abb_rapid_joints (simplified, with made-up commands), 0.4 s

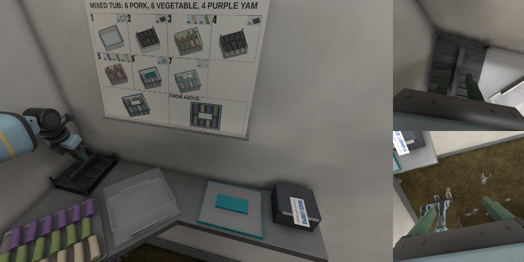R joints 9 113 9 134 105 -72 46, 329 -362 1023, 0 0 -100, 0 -100 0, 110. L joints 91 64 -75 60 86 -69 -6, 567 588 900, 25 -1 -97, -2 -100 1, 34. Torso joints 455. Base. Head 14 35. Camera 170 21 1387, 80 20 -57, 24 -97 0
T_ROB_R: MoveAbsJ [8.7,113.5,9.4,134.4,104.5,-71.7,46.5], v10, fine, tool0;
T_ROB_R: g_MoveTo 110.0;
T_ROB_L: MoveAbsJ [91.1,63.7,-75.2,60.2,85.8,-69.0,-5.9], v10, fine, tool0;
T_ROB_L: g_MoveTo 34.4;
Set_torso [454.7];
Set_base [0.0,0.0,0.0];
Set_head [13.9,35.0];

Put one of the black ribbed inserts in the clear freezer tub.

T_ROB_L: MoveAbsJ [90.5,63.5,-75.2,60.0,85.5,-68.3,-5.8], v20, fine, tool0;
Set_base [0.0,-0.1,0.0];
